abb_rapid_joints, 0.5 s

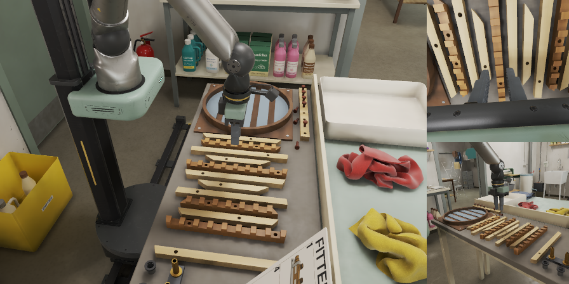R joints 53 34 30 109 -24 43 -9, 464 -236 133, 0 0 -100, 0 -100 0, 26. Torso joints 550. Base. Camera 545 -972 703, -15 77 -62, 98 17 -2
MoveAbsJ [52.5,34.0,29.7,109.4,-23.8,43.1,-9.3], vmax, fine, tool0;
g_MoveTo 25.6;
Set_torso [550.1];
Set_base [0.0,0.0,0.0];

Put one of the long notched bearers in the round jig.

MoveAbsJ [47.6,42.3,23.4,110.1,-29.0,33.5,-5.1], vmax, fine, tool0;
